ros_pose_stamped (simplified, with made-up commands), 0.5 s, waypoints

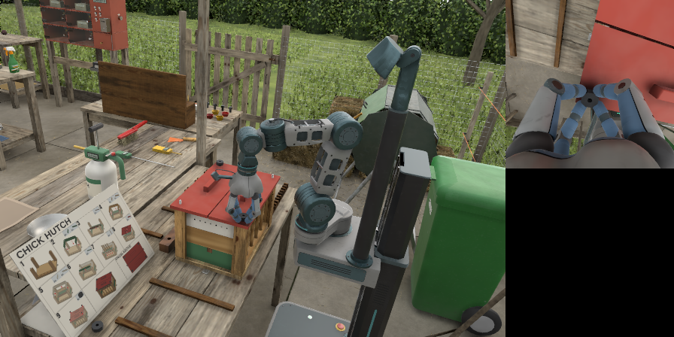R 324 275 261, -1 0 -100, -50 -87 0, 24, tips 0 -22 156, 22 0 156, 0 21 156, -22 0 156. Base. Camera 6 1245 950, 26 -85 -45, -94 -33 8
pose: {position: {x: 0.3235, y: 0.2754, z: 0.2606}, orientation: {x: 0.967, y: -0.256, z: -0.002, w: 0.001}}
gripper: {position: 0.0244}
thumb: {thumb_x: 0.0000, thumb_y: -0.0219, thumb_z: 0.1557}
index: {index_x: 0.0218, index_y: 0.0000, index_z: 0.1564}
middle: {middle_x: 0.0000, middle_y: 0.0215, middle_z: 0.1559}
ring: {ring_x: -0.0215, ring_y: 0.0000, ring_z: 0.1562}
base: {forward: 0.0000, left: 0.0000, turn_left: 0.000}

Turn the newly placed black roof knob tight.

pose: {position: {x: 0.3236, y: 0.2759, z: 0.2608}, orientation: {x: 0.999, y: -0.053, z: -0.002, w: 0.001}}
gripper: {position: 0.0508}
thumb: {thumb_x: 0.0000, thumb_y: -0.0347, thumb_z: 0.1560}
index: {index_x: 0.0348, index_y: 0.0000, index_z: 0.1568}
middle: {middle_x: 0.0000, middle_y: 0.0367, middle_z: 0.1562}
ring: {ring_x: -0.0345, ring_y: 0.0000, ring_z: 0.1566}
